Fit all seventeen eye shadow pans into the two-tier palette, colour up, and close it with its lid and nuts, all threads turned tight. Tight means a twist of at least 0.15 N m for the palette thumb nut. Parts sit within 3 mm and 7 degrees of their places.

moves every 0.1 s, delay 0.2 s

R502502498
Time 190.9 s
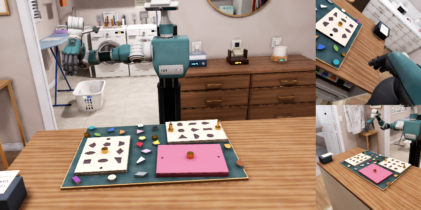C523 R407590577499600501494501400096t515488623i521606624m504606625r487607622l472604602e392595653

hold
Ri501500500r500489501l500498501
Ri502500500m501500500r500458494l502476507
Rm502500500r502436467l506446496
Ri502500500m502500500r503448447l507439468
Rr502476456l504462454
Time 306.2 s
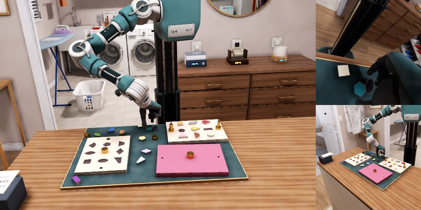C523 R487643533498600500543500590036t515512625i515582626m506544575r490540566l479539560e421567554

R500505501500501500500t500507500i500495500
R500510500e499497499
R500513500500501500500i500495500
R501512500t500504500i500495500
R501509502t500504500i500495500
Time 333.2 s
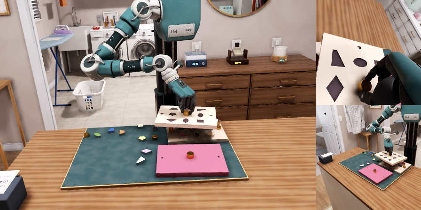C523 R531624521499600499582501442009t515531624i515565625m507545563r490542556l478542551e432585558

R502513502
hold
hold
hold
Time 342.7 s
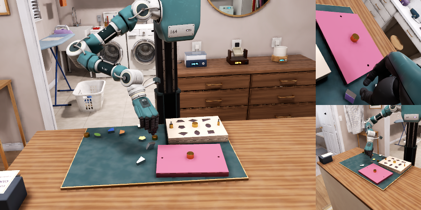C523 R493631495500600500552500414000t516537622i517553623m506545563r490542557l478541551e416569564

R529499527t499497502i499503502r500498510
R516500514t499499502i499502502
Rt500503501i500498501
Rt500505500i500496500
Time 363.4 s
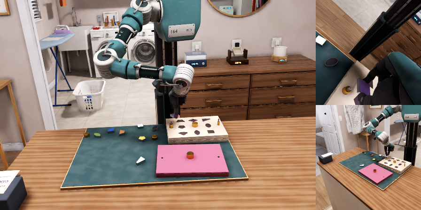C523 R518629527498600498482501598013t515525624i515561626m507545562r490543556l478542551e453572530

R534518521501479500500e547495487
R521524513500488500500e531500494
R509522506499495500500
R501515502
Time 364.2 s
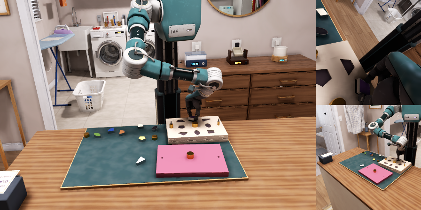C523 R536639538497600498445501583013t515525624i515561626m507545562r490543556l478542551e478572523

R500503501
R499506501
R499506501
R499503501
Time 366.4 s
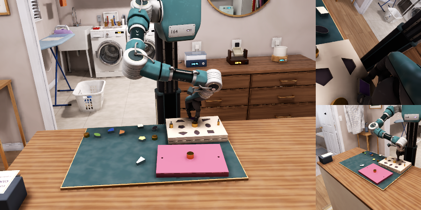C523 R536641538497600498445501583016t515522624i515563626m507545562r490543556l478542551e478573523

Rt500491500i501521498m500499508r500498506l500499504
Rt500497500m500499507r500499503
Rt500502500i500501500m499500506r500500502l500500502
Ri500495501m499500504r500500502
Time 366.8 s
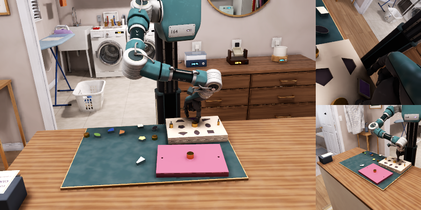C523 R536641539497600498445501583035t515512625i515581625m507544567r490542559l478540555e478573523

hold
Ri500496501m500500501r500500502l501500502
R498494501500502500500r500500502
R494484501500506500500r500500502
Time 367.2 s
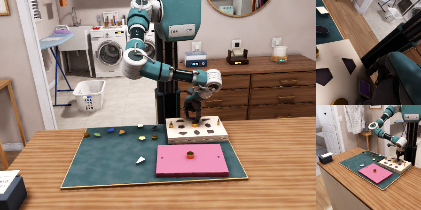C523 R536641539497600498445501583033t515514625i516580625m506543574r490541563l478540557e478573523

R482482501500516500500l500500501
R467490502500530499500r500499501
R456498504500540499500r500499501
R451501504500544499500l501499501e422486528
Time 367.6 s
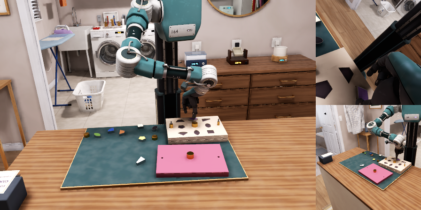C523 R531635539497600498459501591032t515515625i515579626m506543574r490541565l478540558e472571523

R452501504500544499500
R453501504500544500500
R454501505500544500500
R454501505500544499500
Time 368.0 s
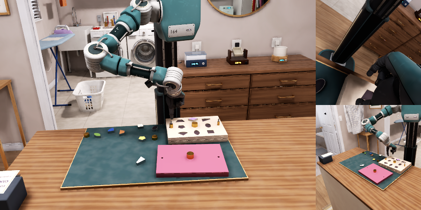C523 R513635540498600499513502599032t515515625i515579626m506543574r490540566l479539559e441566533

R453501505500544499500
R453501504500544500500
R456505504500541500500
R462511503500536500500
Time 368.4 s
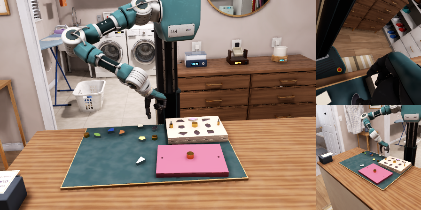C523 R491635542499600500576501566032t515515625i515579626m506543574r490540566l479539560e415554553

R473517502500526500500
R486521500500514500500
R496518500500505500500
R501510499
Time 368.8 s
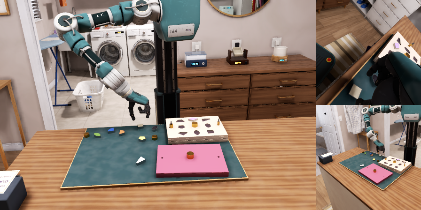C523 R478638543499600501596501527032t515515625i515579626m506543574r490540566l479539560e405540567

hold
hold
hold
hold
hold
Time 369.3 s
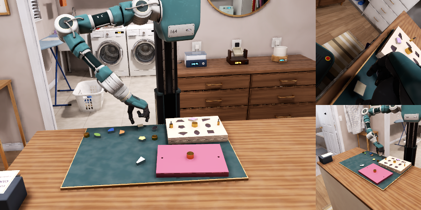C523 R476643543499600501597501523032t515515625i515579626m506543574r490540566l479539560e405541567

R502501500
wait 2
R501501499
hold
R501502500t500503500i500497500
R501506500t500505500i500495500
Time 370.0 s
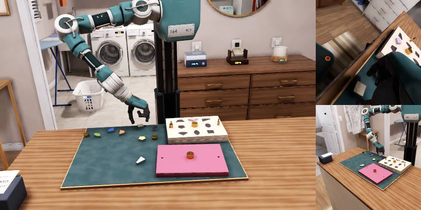C523 R477643543499600501597501523032t515515625i515579626m506543574r490540566l479539560e405542567

R501510500i500494500
R501512500t500505500i500494500
R501511500t500504500i500494500
R501508500t500504500i500494500
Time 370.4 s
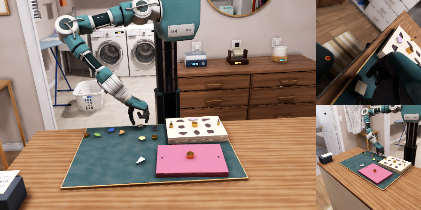C523 R476645543499600501597501523026t515518625i516575626m506543574r490540566l479539560e406543566

R501505500t499504500i499494500
R501503500t500505500i500494500
Rt500505500i500494500
Rt500505500i500493500
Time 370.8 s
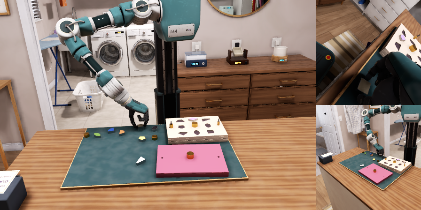C523 R476648542499600501597501523018t515523625i515568626m506543574r490540566l479539560e407545565

Rt500502499i500497499
Rt500506498i501493497m500500499r500500499l500500499
Rt501510497i502490496m500500497r500500497l500500497
Ri501491498l501500497
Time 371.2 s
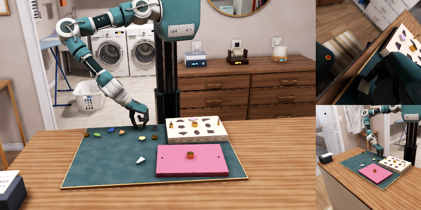C523 R476648542499600501597501523013t515526625i515564626m506543574r490540566l479539560e407545565

Ri501492498m500500497r500500497
Rm500500497r500500497l501501497
Rm500500497
Rt500508498m500500497r500500497
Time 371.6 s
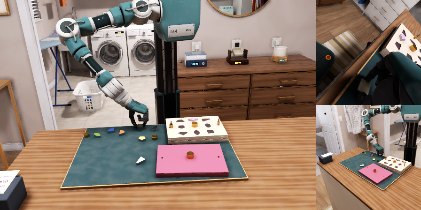C523 R476648542499600501597501523012t515527624i515563626m506544571r490540563l479539557e407545565

Rm500500497r500500497l500500498
R501500500
R501499500t501509498m500500497r500501498l500500498
R501497500
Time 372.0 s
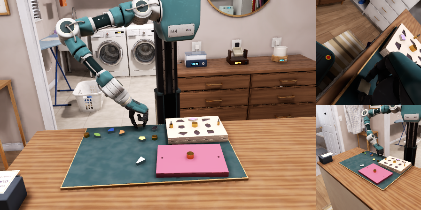C523 R476648542499600501597501523012t515526624i515563625m506544567r490540560l479540554e407545565

R501495500
R501494500m500501498r499501499l500501499
R500494500
R501496500
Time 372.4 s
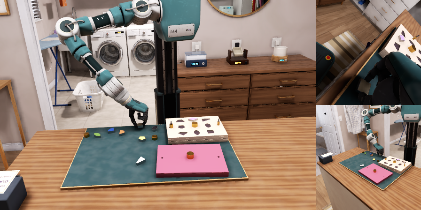C523 R477647543499600501597501523012t515526624i515563625m506544565r491541558l479540552e406544566

Rr500501499l500501499
hold
R501501500
R501499500
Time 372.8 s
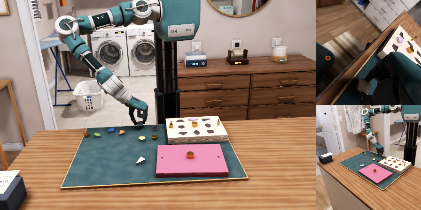C523 R476645543499600501597501523013t515526624i515563625m506545563r490541557l479541551e406543566

R503487499
R508473496500501500500
R519467491500502500500
R531470487500502500500
R541479482500503500500
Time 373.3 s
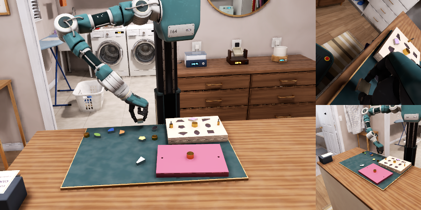C523 R478639542499600501597501523013t515526624i515563625m506545563r490542556l478542551e405540567

R546488480500504500500e512518477
R547495478501504500500
R547498478500504500500
R548501479500505500500
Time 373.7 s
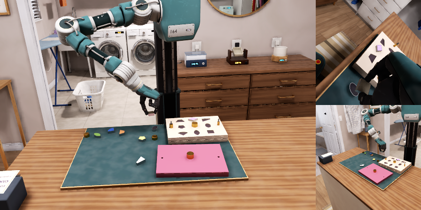C523 R493630535499600501598501519013t515526624i515563625m506545563r490542556l478542551e408545562

R548500480500505500500
R548500479500504500500
R547500480500504500500
R547500480500504500500
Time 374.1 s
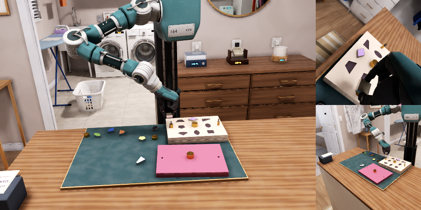C523 R513629527499600501599501513013t515526624i515563625m506545563r490542556l478542551e419556549

R547501480500504500500e535514473
R547501480500504500500
R546503480500504500500
R543510482500504500500
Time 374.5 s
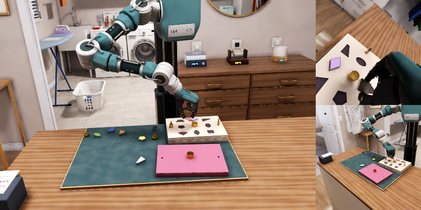C523 R532629518498600502600502507013t515526624i515563625m506545563r490542556l478542551e434565538

R537518485499504500500
R522523492
R509523498
R501515501
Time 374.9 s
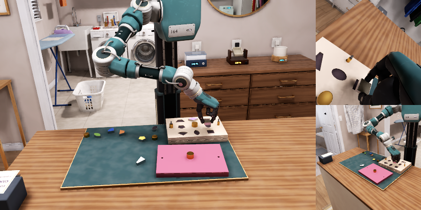C523 R550633510498600502600502502013t515526624i515563625m506545563r490542556l478542551e451571530

R500506501500500499500
hold
hold
R500503501
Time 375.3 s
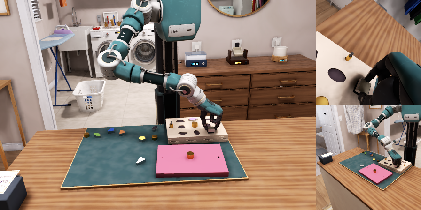C523 R552639509498600501600502501013t515526624i515563625m506545563r490542556l478542551e454574531

R500506502499501501500
hold
R502503502
R501502501
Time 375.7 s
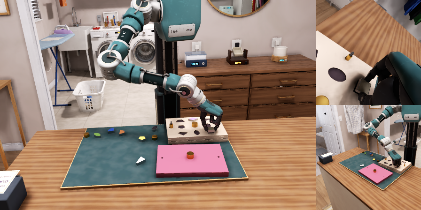C523 R552640509498600501600502501013t515526624i515563625m506545563r490542556l478542551e454575531

R500502501
R499501500
hold
R501501500
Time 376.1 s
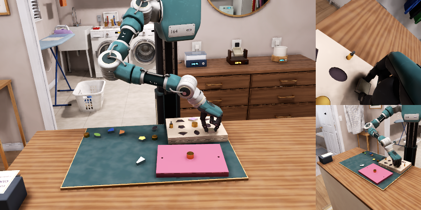C523 R552641509498600501600502500013t515526624i515563625m506545563r490542556l478542551e454575531

R502501500
R502501501
R501501502
hold
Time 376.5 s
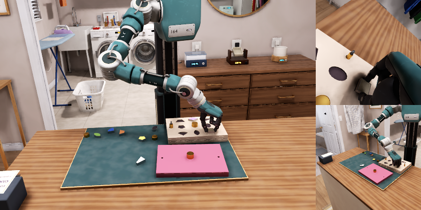C523 R552641509498600501600502500013t515526624i516563625m506545563r490542556l478542551e454575531

hold
Rt502509499r500501500
hold
hold
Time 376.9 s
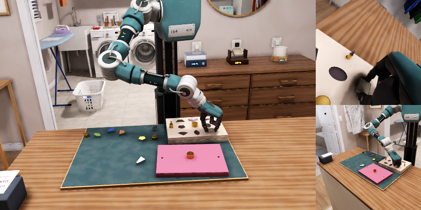C523 R552641509498600501600502500013t515526624i515563625m506545563r490542556l478542551e454575531

hold
R500502502
hold
hold
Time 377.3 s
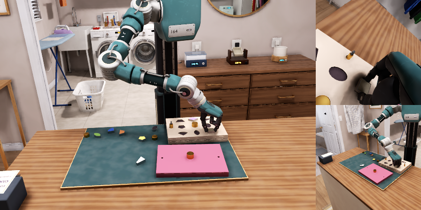C523 R552641509498600501600502500013t516526625i515563625m506545563r490543556l478542551e454575531

hold
hold
Rt500505499i500496499
Rt501500500i500500501
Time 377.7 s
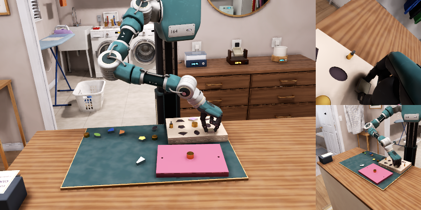C523 R552641509498600501600502500013t516526625i515563625m506545563r490543556l478542551e454575531

Rt500499500i500501500
Rt500498500i500502500
Rt500498500i500502500
Rt500497500i500503500
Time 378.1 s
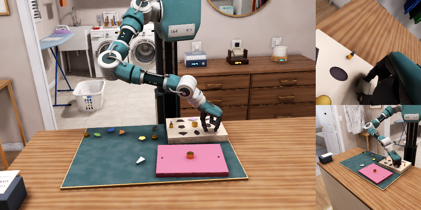C523 R552641510498600501600502500015t516525625i515564626m506545563r490543556l478542551e454575531

Rt500493500i500511500m500499504r500499502l500499503
Ri500515499r500498506
R501501501i500516499m500498508r500499505l501498506
Ri500512499m500500506r500499503l500499503
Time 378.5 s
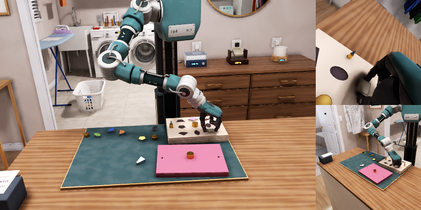C523 R552641510498600501600502500022t515520625i515569625m506544565r490542557l478541552e454575531

Ri500503500m500500506r500500502
Ri500496501r500500502l500500502
Ri500494501m500500502r500500502
R500500501t499500499r500500502
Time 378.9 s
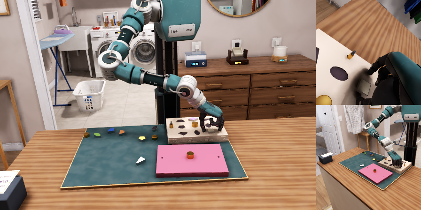C523 R552641510498600501600502500031t515517625i515582625m506543573r490541562l478540556e454575531

R497495500t500504499r500499502l501500502
R492485497500502500500t500508499i500494500m500500498r500499500l501500500
R479482490500506500500t500499500i500499500m500500501r500500502l500500501
R460489481500510500500m500500501r500500501l500500501e468482507
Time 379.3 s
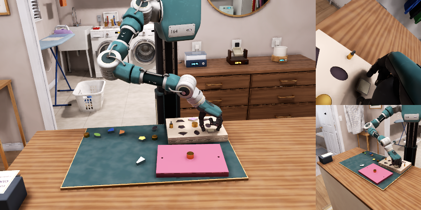C523 R551640509498600501600502500026t515519624i515577625m506543574r490540565l479539558e453575531

R446497475500513500500e461481513
R442500472499515500500e461481517
R443501473499516500500
R443501473499515500500
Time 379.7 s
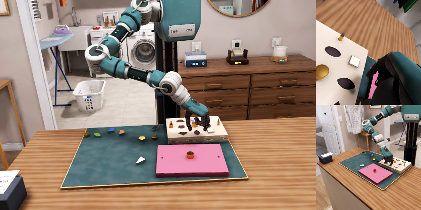C523 R534635500498600501599502485027t515517624i515576625m506543574r490540566l479539559e441569534

R443502472500515500500
R442501472500515501500
R443501472500515501500
R443501473499515500500
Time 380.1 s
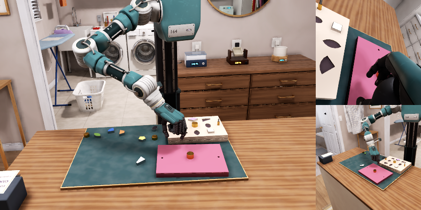C523 R510635488499600501593501463028t515517624i515576625m506543574r490540566l479539559e428563542

R446504475499514500500e486487510
R453510478499512500500
R467516484500509500500
R483521493500505500500
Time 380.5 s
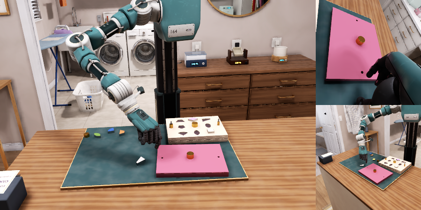C523 R487636476499600500583501444028t515517624i515576625m506543574r490540566l479539559e421558547

R496517499
R501509501
hold
hold
